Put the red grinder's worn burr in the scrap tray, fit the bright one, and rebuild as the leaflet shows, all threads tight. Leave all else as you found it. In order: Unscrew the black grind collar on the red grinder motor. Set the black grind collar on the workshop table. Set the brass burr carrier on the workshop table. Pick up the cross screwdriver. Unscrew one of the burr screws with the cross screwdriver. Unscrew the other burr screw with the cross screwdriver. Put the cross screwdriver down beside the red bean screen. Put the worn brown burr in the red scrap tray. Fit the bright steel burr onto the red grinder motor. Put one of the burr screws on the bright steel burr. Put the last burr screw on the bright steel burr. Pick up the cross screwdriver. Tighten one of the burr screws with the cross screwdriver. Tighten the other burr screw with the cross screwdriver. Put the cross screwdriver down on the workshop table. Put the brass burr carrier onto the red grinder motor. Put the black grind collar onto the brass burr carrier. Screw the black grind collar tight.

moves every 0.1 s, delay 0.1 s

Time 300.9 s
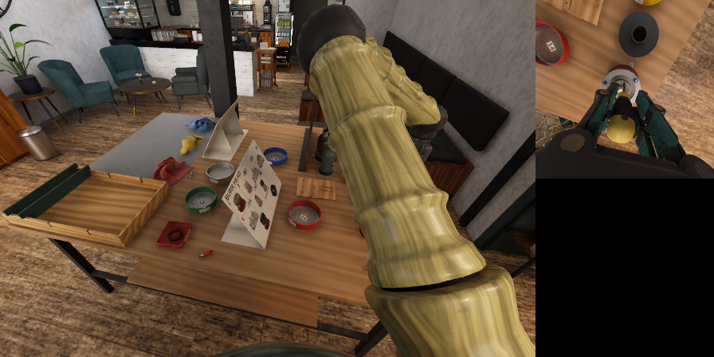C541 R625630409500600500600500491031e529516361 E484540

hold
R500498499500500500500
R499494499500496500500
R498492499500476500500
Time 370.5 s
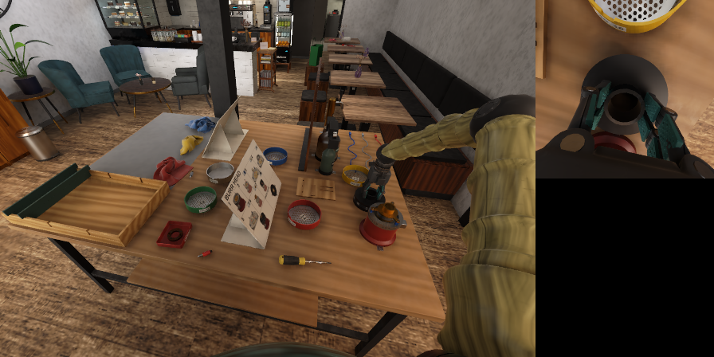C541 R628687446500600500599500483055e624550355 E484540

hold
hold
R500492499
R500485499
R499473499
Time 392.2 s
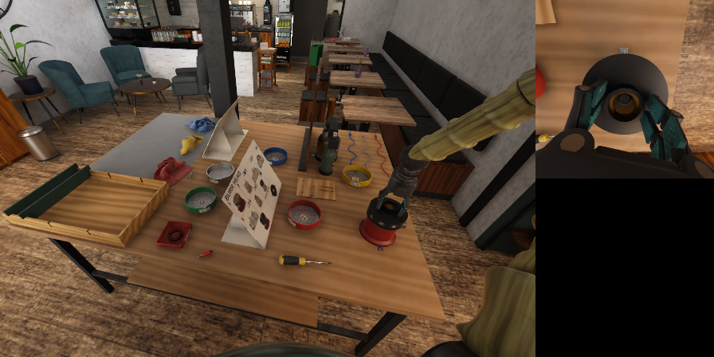C541 R623661400500600500587499450066e629506329 E484540

hold
R500499499
R500499499500500500460
R499499499500500500460
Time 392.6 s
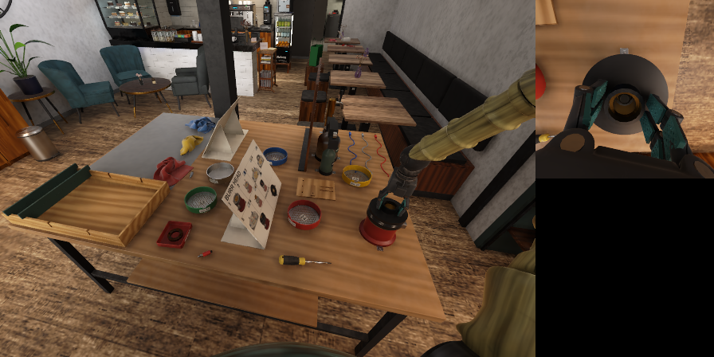C541 R623661400500600500587500451066e629506329 E484540

R499499500500500500460
R499500499500500500490
R499500499500511500490
R499500499500532500490
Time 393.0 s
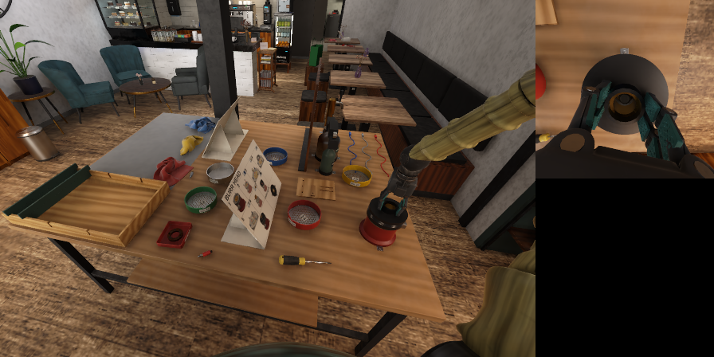C541 R623661400500600500586500449055e629506329 E484540

R499500500500548500500
R499500500500553500500
R499500500500553500500
R500500499499553500500
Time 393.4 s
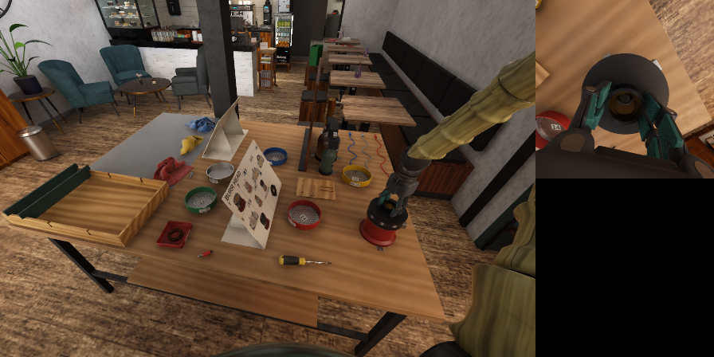C541 R623661400499600500541501409055e619502334 E484540

R500500499499553499500
R499500499499553499500
R499500499499553500500e462498518
R499500499499553500500
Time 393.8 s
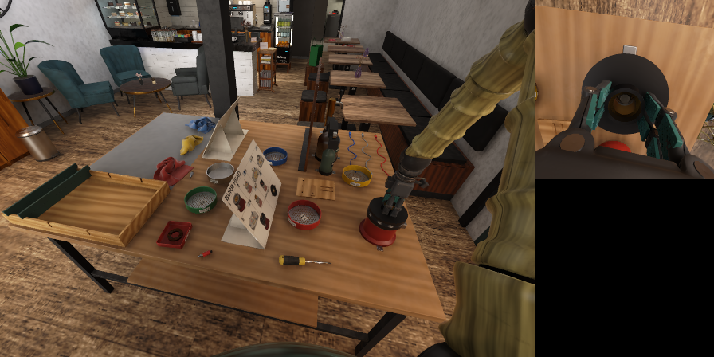C541 R623661400500600501462501408055e605499341 E484540

R499500499499554500500
R499500499499553500500
R499501499499553500500
R499501499499553500500
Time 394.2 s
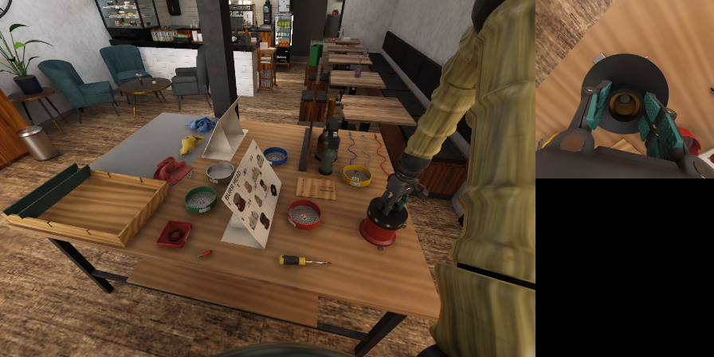C541 R623660400500600501403500474054e590499347 E484540

R499501499499553500500
R499501499499553500500
R498501499499553500500e461511516
R498501499499553500500
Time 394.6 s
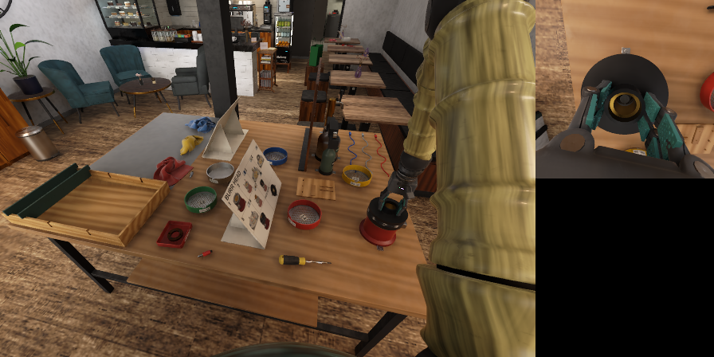C541 R623660400500600500415499553054e577502353 E484540

R498501499499553499500
R498501498499553499500
R498501499499553500500e460521515
R499501498499553500500
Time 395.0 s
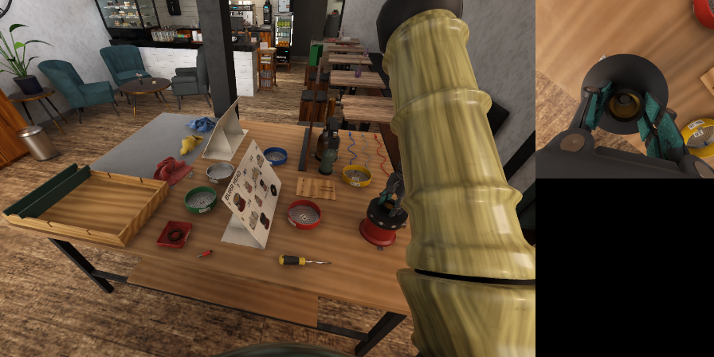C541 R623660401500600501470499595054e561507359 E484540

R499501498499553500500
R499501498499554500500e467525512
R499502498499554500500
R498502498499553500500
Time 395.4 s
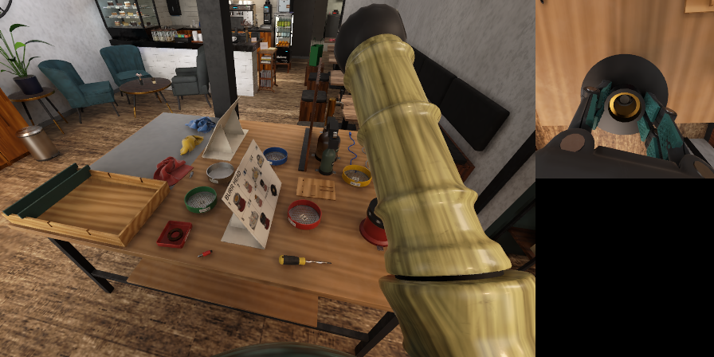C541 R623660401500600501558499581054e546516363 E484540

R498502498499553500500e475525509
R499502498499553501500
R498502498499553501500e481524507
R499502498499553501500
